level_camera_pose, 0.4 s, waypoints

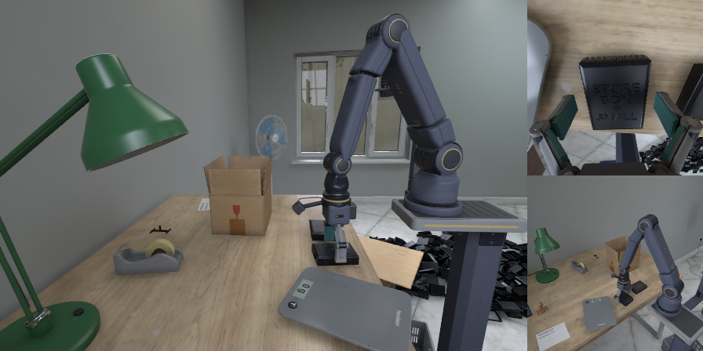R 171 358 626, 1 100 0, -2 0 100, 96. Camera 1261, -1 24 97, 100 3 0
R543590406501600500498500600096

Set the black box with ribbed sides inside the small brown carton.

R543593406500600500498500600070
